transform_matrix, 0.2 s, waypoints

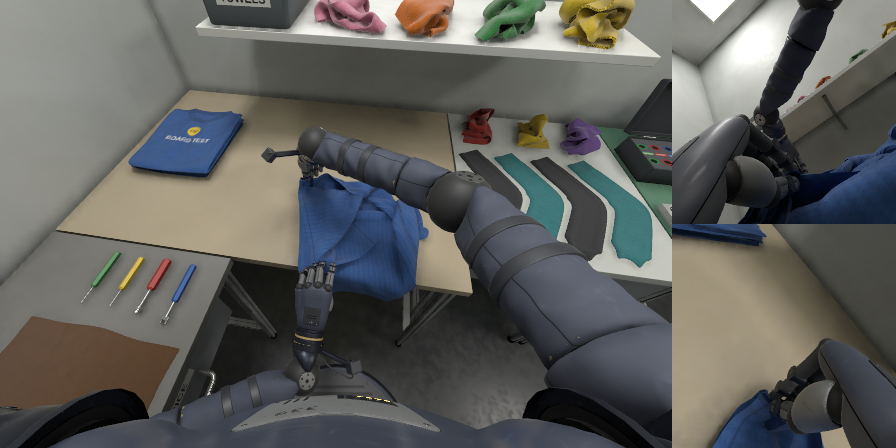R 688 85 55, 4 1 -100, 97 23 5, 0, tips 15 39 125, 21 50 125, 3 45 125, -13 47 121, -28 49 110. L 389 15 44, 95 -17 -27, -27 5 -96, 0, tips 15 -38 125, 22 -52 126, 2 -49 126, -13 -47 121, -28 -49 109. Base. Head 0 54. Camera 123 0 596, 58 0 -81, 0 -100 0
right matrix: -0.227 0.973 0.044 0.688 0.974 0.227 0.013 0.085 0.002 0.046 -0.999 0.055; gripper: 0.000; thumb: 0.015 0.039 0.125; index: 0.021 0.050 0.125; middle: 0.003 0.045 0.125; ring: -0.013 0.047 0.121; little: -0.028 0.049 0.110
left matrix: -0.177 -0.268 0.947 0.389 -0.984 0.048 -0.170 0.015 0.000 -0.962 -0.272 0.044; gripper: 0.000; thumb: 0.015 -0.038 0.125; index: 0.022 -0.052 0.126; middle: 0.002 -0.049 0.126; ring: -0.013 -0.047 0.121; little: -0.028 -0.049 0.109
base: 0.000 0.000 0.000
head: -0.001 0.950

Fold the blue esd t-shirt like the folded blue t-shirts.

right matrix: -0.198 0.973 0.116 0.682 0.980 0.196 0.023 0.068 0.000 0.118 -0.993 0.090; thumb: 0.020 0.075 0.106; index: 0.019 0.030 0.116; middle: 0.006 0.036 0.120; ring: -0.013 0.046 0.122; little: -0.027 0.049 0.110
left matrix: -0.199 -0.321 0.926 0.399 -0.980 0.074 -0.186 0.019 -0.008 -0.944 -0.329 0.070; thumb: 0.020 -0.077 0.105; index: 0.019 -0.032 0.116; middle: 0.005 -0.037 0.120
